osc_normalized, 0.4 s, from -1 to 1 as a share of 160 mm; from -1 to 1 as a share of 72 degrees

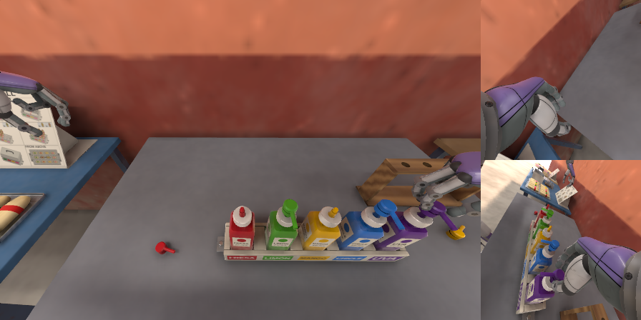R 323 -365 225, 1 3 -100, 47 88 3, 27, tips 16 26 124, 24 67 125, 6 69 125, -10 43 56. L 491 437 288, 0 0 -100, -86 51 0, 34, tips 15 -22 125, 24 -71 125, 6 -71 125, -10 -40 66. Base. Head 0 45. Camera 176 0 490, 71 0 -71, 0 -100 0

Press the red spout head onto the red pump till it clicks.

[0.003, 0.000, 0.211, 0.000, 0.000, 0.000, 0.32, 0.000, 0.000, 0.000, -0.007, 0.005, 0.000, 0.006, -0.009, 0.000, 0.000, -0.007, 0.034, 0.000, 0.000, 0.000, 0.000, 0.000, 0.000, 0.30, 0.000, 0.000, 0.000, 0.000, 0.000, 0.000, 0.000, 0.000, 0.000, 0.000, 0.000, 0.000, 0.000, 0.000, 0.000, 0.000, 0.000]
